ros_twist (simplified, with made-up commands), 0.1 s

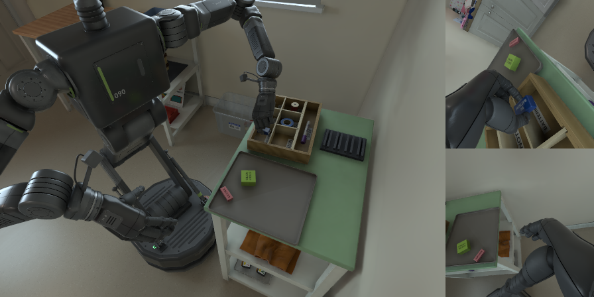R 395 -180 1031, -18 69 -70, 97 -1 -26, 96, tips 15 -12 123, 21 106 124, 4 106 125, -13 107 122, -28 104 102. L 339 331 875, 25 6 -97, -26 97 -1, 10, tips 15 -30 124, 15 -65 125, 7 -45 63, -10 -42 56, -22 -42 51. Base. Camera 739 -277 1565, -48 46 -74, 73 68 -5

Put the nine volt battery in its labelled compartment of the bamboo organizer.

right_twist: {linear: {x: 0.000, y: 0.000, z: 0.000}, angular: {x: 0.00, y: 0.00, z: 0.00}}
right_gripper: {position: 0.096}
right_thumb: {thumb_x: 0.000, thumb_y: 0.000, thumb_z: 0.000}
right_index: {index_x: 0.000, index_y: 0.000, index_z: 0.000}
right_middle: {middle_x: 0.000, middle_y: 0.000, middle_z: 0.000}
right_ring: {ring_x: 0.000, ring_y: 0.000, ring_z: 0.000}
right_little: {little_x: 0.000, little_y: 0.000, little_z: 0.000}
left_twist: {linear: {x: -0.010, y: 0.008, z: -0.090}, angular: {x: 0.00, y: 0.03, z: -0.06}}
left_gripper: {position: 0.000}
left_thumb: {thumb_x: 0.000, thumb_y: 0.000, thumb_z: 0.000}
left_index: {index_x: 0.000, index_y: 0.000, index_z: 0.000}
left_middle: {middle_x: 0.000, middle_y: 0.000, middle_z: 0.000}
left_ring: {ring_x: 0.000, ring_y: 0.000, ring_z: 0.000}
left_little: {little_x: 0.000, little_y: 0.000, little_z: 0.000}
cmd_vel: {linear: {x: 0.000, y: 0.000}, angular: {z: 0.00}}
